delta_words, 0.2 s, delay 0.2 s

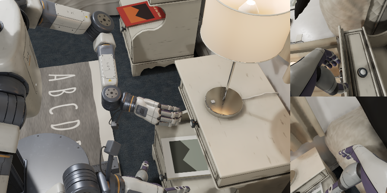R 50 770 395, 46 59 66, 80 4 -59, 96, tips 15 -12 123, 21 106 124, 4 106 125, -13 107 122, -28 104 102. L 98 978 748, 85 39 34, -47 29 84, 58, tips 15 -10 124, 21 -83 125, 4 -83 125, -13 -84 122, -27 -82 111. Camera 1096, 0 76 65, 100 0 0

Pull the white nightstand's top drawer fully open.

R right 0 L right 12 down 43 away 2 tipaway 14 cw 10 tipright 6 close 1t500500500i500500500m500500500r500500500l499497498
